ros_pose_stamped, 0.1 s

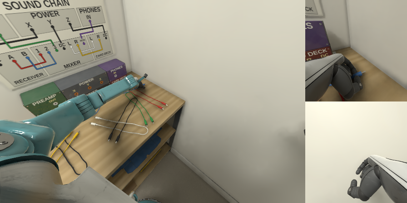R 524 -275 241, 67 47 -58, 71 -63 31, 11, tips 18 29 106, 18 65 107, 6 44 74. L 708 413 4, 54 -29 -79, -47 -88 0, 0, tips 18 -36 106, 19 -56 107, 7 -44 69. Base. Head 28 45. Camera 153 38 511, 62 33 -71, 47 -88 0
right_pose: {position: {x: 0.5243, y: -0.2755, z: 0.2412}, orientation: {x: -0.779, y: -0.427, z: -0.456, w: 0.052}}
right_gripper: {position: 0.0108}
right_thumb: {thumb_x: 0.0175, thumb_y: 0.0287, thumb_z: 0.1060}
right_index: {index_x: 0.0175, index_y: 0.0654, index_z: 0.1074}
right_middle: {middle_x: 0.0063, middle_y: 0.0435, middle_z: 0.0743}
left_pose: {position: {x: 0.7080, y: 0.4127, z: 0.0039}, orientation: {x: 0.917, y: -0.229, z: 0.316, w: 0.081}}
left_gripper: {position: 0.0000}
left_thumb: {thumb_x: 0.0176, thumb_y: -0.0361, thumb_z: 0.1057}
left_index: {index_x: 0.0189, index_y: -0.0563, index_z: 0.1073}
left_middle: {middle_x: 0.0067, middle_y: -0.0435, middle_z: 0.0687}
base: {forward: 0.0000, left: 0.0000, turn_left: 0.000}
head: {pan: 0.490, tilt: 0.785}

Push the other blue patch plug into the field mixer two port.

right_pose: {position: {x: 0.5242, y: -0.2755, z: 0.2411}, orientation: {x: -0.779, y: -0.427, z: -0.456, w: 0.052}}
right_gripper: {position: 0.0114}
right_thumb: {thumb_x: 0.0175, thumb_y: 0.0285, thumb_z: 0.1061}
right_index: {index_x: 0.0175, index_y: 0.0655, index_z: 0.1073}
right_middle: {middle_x: 0.0062, middle_y: 0.0434, middle_z: 0.0747}
left_pose: {position: {x: 0.7083, y: 0.4135, z: 0.0202}, orientation: {x: 0.917, y: -0.229, z: 0.316, w: 0.081}}
left_gripper: {position: 0.0004}
left_thumb: {thumb_x: 0.0197, thumb_y: -0.0481, thumb_z: 0.0985}
left_index: {index_x: 0.0214, index_y: -0.0433, index_z: 0.0993}
left_middle: {middle_x: 0.0067, middle_y: -0.0435, middle_z: 0.0658}
base: {forward: 0.0001, left: 0.0000, turn_left: 0.000}
head: {pan: 0.488, tilt: 0.786}
